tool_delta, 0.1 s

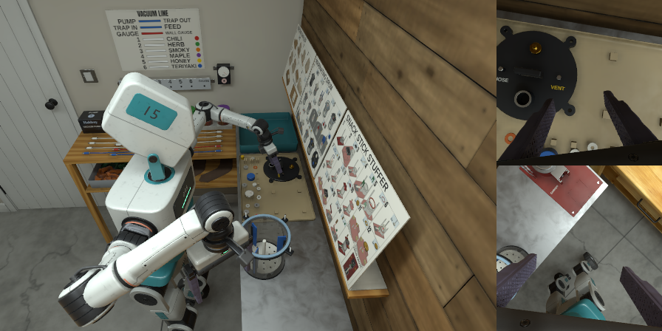R -67 702 378, 0 100 0, -81 0 -58, 128. L 136 1025 1168, 34 94 1, 32 -10 -94, 74. Base. Camera 1997, 0 66 75, 100 1 0

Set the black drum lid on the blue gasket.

R500500500500500500500 L527459523500505515500 B500500500
